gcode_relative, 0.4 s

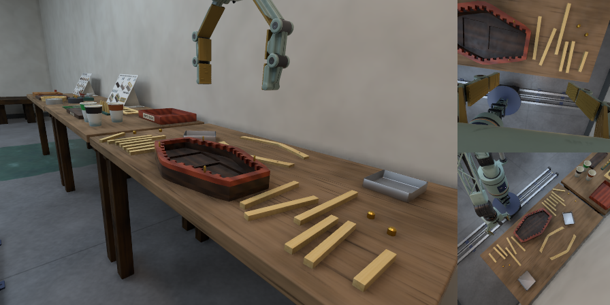R 627 -352 283, 0 0 -100, 0 -100 0, 176. Camera 273 -741 307, 64 71 -29, 75 -66 4

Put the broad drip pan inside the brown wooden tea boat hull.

G91 G1 X11.4 Y-4.6 Z-3.9 A0.0 B0.0 C0.0 S139.9
